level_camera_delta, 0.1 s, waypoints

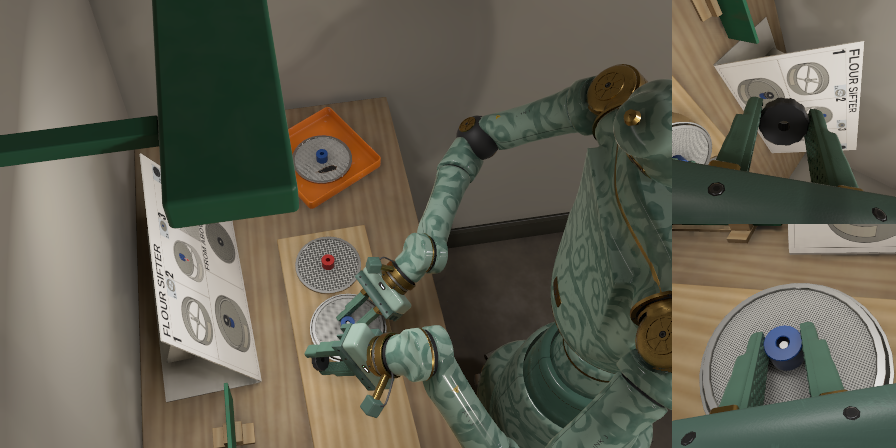R 5 1458 724, -72 54 -45, -53 -1 85, 27. L -42 1241 550, -77 60 22, -52 -79 34, 34. Base. Camera 1540, -1 84 55, 100 1 0

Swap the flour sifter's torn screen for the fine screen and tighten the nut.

R500502500500500500490 L500500501500500500491 B500500500
